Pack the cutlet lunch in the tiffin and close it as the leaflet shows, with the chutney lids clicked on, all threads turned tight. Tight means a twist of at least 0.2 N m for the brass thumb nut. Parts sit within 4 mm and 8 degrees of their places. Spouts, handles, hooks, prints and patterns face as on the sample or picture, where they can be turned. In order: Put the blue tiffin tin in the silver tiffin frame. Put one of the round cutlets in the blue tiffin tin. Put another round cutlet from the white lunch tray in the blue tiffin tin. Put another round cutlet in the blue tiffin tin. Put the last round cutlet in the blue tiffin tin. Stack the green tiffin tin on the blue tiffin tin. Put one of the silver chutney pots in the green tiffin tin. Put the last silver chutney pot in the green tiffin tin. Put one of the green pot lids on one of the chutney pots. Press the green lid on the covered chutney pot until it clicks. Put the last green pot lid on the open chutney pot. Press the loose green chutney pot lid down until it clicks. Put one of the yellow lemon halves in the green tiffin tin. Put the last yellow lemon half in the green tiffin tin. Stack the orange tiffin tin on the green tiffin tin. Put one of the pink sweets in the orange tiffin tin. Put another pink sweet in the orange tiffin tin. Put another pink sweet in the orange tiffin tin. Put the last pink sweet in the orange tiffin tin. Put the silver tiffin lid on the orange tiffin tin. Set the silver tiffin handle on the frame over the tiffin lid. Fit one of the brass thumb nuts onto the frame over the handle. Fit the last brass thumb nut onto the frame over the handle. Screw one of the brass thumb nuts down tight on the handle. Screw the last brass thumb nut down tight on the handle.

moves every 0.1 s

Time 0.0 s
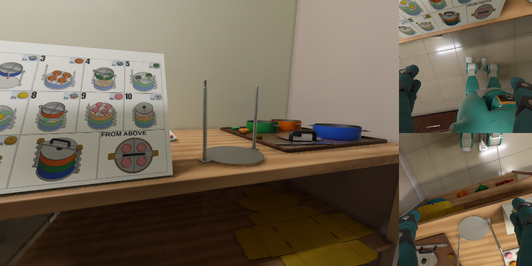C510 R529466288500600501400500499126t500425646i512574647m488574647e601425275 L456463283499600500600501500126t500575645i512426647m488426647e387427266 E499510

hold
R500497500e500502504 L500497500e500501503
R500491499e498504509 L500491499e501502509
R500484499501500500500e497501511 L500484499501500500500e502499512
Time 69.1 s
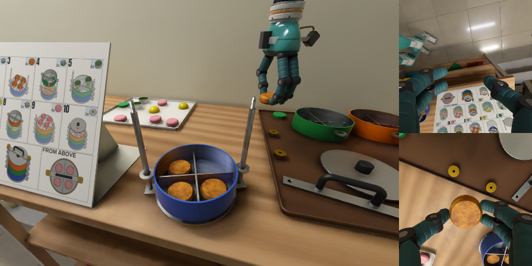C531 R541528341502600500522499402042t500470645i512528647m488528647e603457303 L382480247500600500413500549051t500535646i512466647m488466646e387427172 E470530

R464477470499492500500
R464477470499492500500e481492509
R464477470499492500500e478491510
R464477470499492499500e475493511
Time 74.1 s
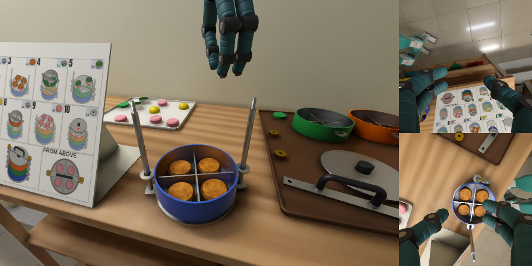C531 R507508313508600500525498403048t500467645i512532647m488532647e580450312 L382480247500600500413500549051t500535646i512466647m488466646e387427172 E470530

R542503523501517501500t500480500i500520500m500520500
R544514525501515501500t500474500i500526500m500525500
R544517524501515501500t500473500i500523500m500528500
R543517523501514500500t500476499i500524498m500524498
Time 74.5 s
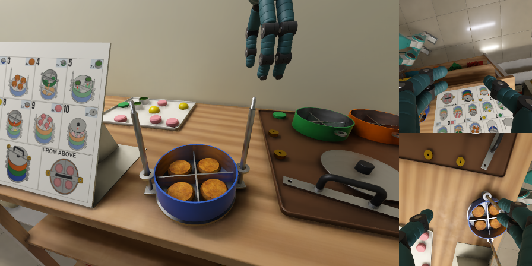C531 R528511324505600500497500400102t500440646i512558647m488559648e597451305 L382480247500600500413500549051t500535646i512466647m488466646e387427172 E470530

R543517524501514500500t500476493i500528491m500528491e529499483
R543518524501514501500t500476488i500528487m500525487e527498482
R544518524501514501500t500482489e524501483
R544516524501514501500t500491494e520499484
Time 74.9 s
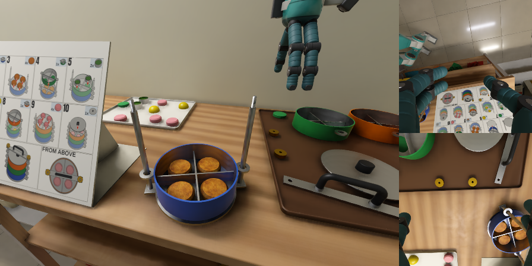C531 R546518334504600500476501403126t500411637i512588637m488588637e609451298 L382479247500600500413500549051t500535646i512466647m488466646e387427172 E470530

R544517524501514500500t500496497
R543517523501514500500t500498498i500501499
R543517523501514501500t500498499
R543518524501514501500
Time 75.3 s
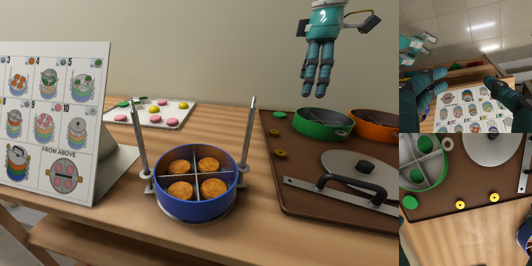C531 R565525345503600500456501410126t500407633i512592635m488592635e615451292 L382480247500600500413500549051t500535646i512466647m488466646e387427172 E470530

R543518524501514501500
R543517523500514501500
R543517523500514500500
R541519523501514500500
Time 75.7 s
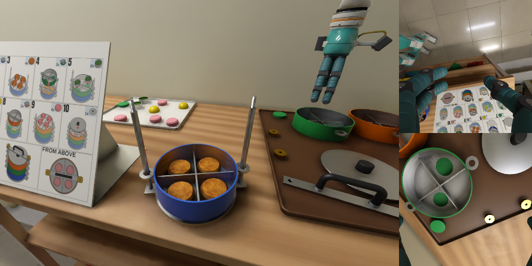C531 R584533355501600499438500422126t500406633i512592634m488592635e617454292 L382480247500600500413500549051t500535646i512466647m488466646e387427172 E470530

R537520520501514500500
R527518515501511500500
R516515508501508500500
R506509503
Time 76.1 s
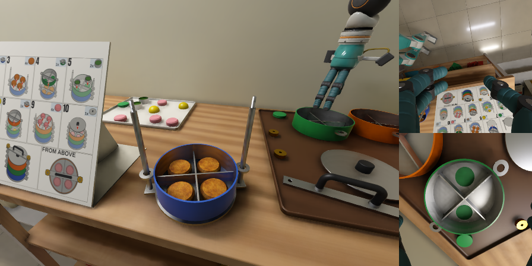C531 R596541362500600500426500433126t500406633i512592635m488592635e616458294 L382480247500600500413500549051t500535646i512466647m488466646e387427172 E470530

R502503501500501500500
hold
R499500500
R499502500
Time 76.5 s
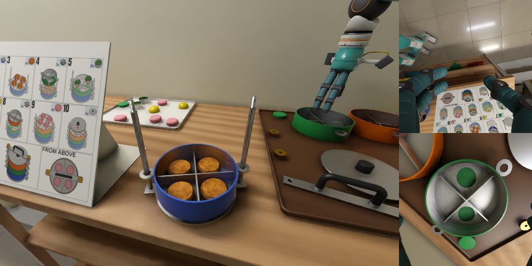C531 R597542362500600500425500434126t500407633i512592635m488592635e616458294 L382480247500600500413500549051t500535646i512466647m488466646e387427172 E470530

R499511500
R500520501
R500523501
R500522500e495506505
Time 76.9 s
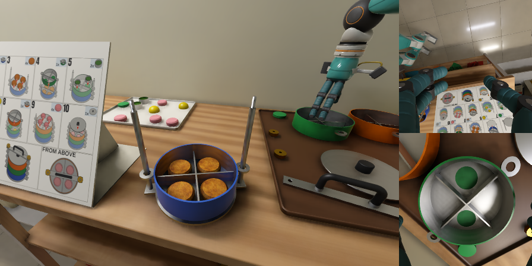C531 R596548362500600500425500434126t500407633i512592635m488592635e614461295 L382480247500600500413500549051t500535646i512466647m488466646e387427172 E470530

R500520500500499501500
R500515501
R500510499500500500500
hold
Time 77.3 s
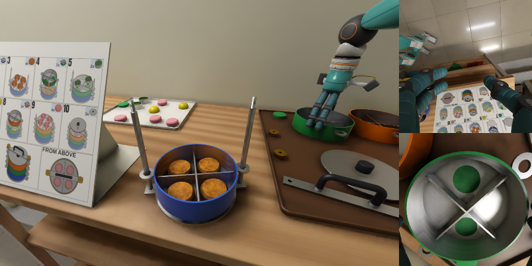C531 R596555362499600500426499433126t500407633i512592635m488592635e613464297 L382480247500600500413500549051t500535646i512466647m488466646e387427172 E470530

hold
Rt500506504i500496503m500496503
Rt500506505i500495504m500495504
Rt500506505
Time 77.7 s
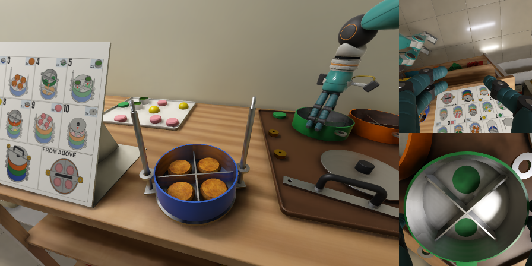C531 R596555362500600500425500433126t500411637i512589637m488589637e613464297 L382480247500600500413500549051t500535646i512466647m488466646e387427172 E470530

Rt500505504i500496503m500496503
Rt500508504i500495503m500495503
Rt500508504i500495503m500495503
Rt500506503i500498501m500498501
Rt500514506i500490505m500490505
Rt500525509i500481508m500481508
Rt500529510i500478509m500478509
R500501500t500527509i500478508m500478508
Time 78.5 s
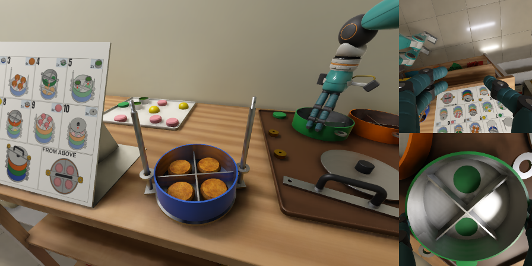C531 R596555362500600500425500433126t500419641i512584640m488584640e613464297 L382480247500600500413500549051t500535646i512466647m488466646e387427172 E470530

hold
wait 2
R500492500500502500500
R500482500500504500500
R500470500500507500500
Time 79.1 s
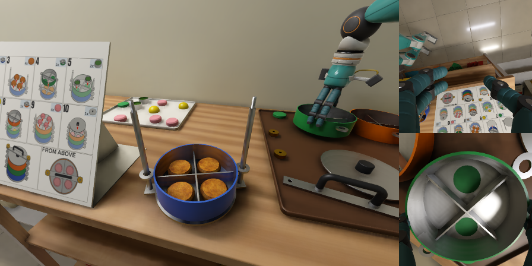C531 R596550362500600500423500436126t500419641i512584640m488584640e614462296 L382480247500600500413500549051t500535646i512466647m488466646e387427172 E470530

R499461499500509500500
R497454498500511500500
R493450497500512500500
R483453491500514500500
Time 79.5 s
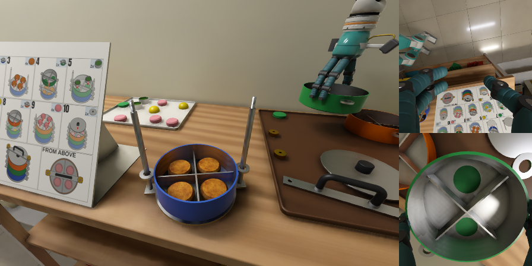C531 R594530361500600500413500451126t500418641i512584640m488584640e617455292 L382480247500600500413500549051t500535646i512466647m488466646e387427172 E470530

R474459485500515500500
R466469480499514500500
R460477477499513500500
R458483475499513500500
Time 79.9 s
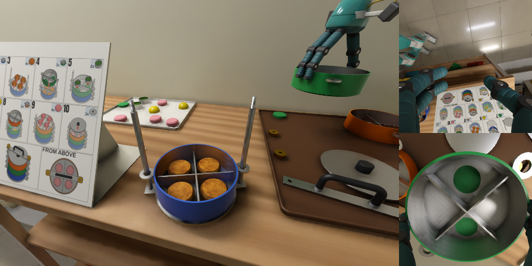C531 R581519353500600500406500467126t500419641i512584640m488584640e618450289 L382480247500600500413500549051t500535646i512466647m488466646e387427172 E470530

R457485474500513500500
R456486474500512501500
R456487473499512501500e493495507
R456486474499512500500t500525508i500478508m500478508
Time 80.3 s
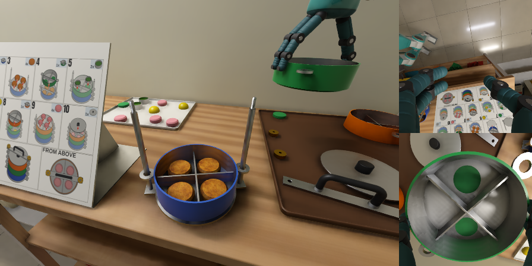C531 R562513342500600500401499485126t500419641i512584640m488584640e617448290 L382480247500600500413500549051t500535646i512466647m488466646e387427172 E470530

R456486474500512500500
R456487474500512500500
R456486474499512501500
R456486474499513501500
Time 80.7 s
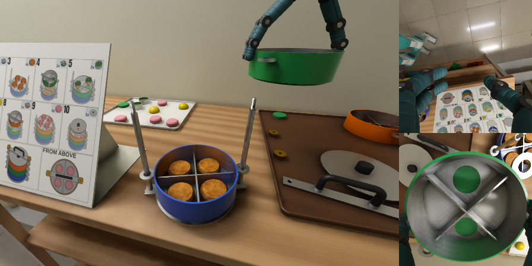C531 R541507329499600499400499505126t500418641i512584640m488584640e610448296 L382480247500600500413500549051t500535646i512466647m488466646e387427172 E470530

R457486474500513500500e475495517
R456486474500512500500e472493517
R456486474499512500500
R456485474499512501500
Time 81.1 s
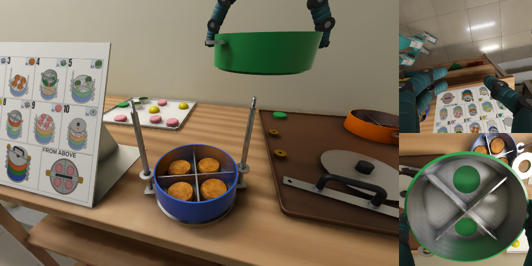C531 R522500318500600499403500524126t500418641i512584640m488584640e598446304 L382480247500600500413500549051t500535646i512466647m488466646e387427172 E470530

R456487474500512501500
R456490473500513500500
R457496474500515500500e459493512
R463511478500516500500e464498510
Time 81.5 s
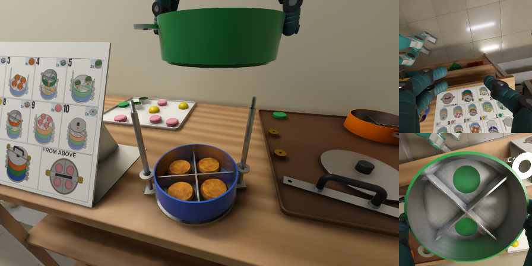C531 R503498306500600499410500543126t500418641i512584640m488584640e581443310 L382480247500600500413500549051t500535646i512466647m488466646e387427172 E470530

R473525483499515500500e473506508
R485534490499514501500
R494538496500511501500
R499533498500507500500
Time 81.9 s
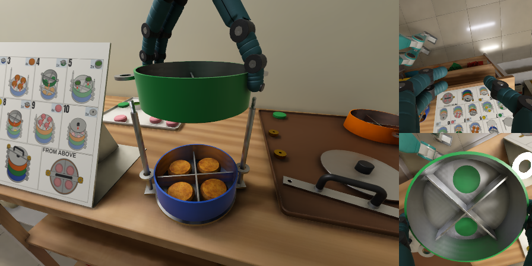C531 R498513303499600499419500559126t500418641i512584640m488584640e572448313 L382480247500600500413500549051t500535646i512466647m488466646e387427172 E470530

R500522499
R500511500
hold
hold
hold
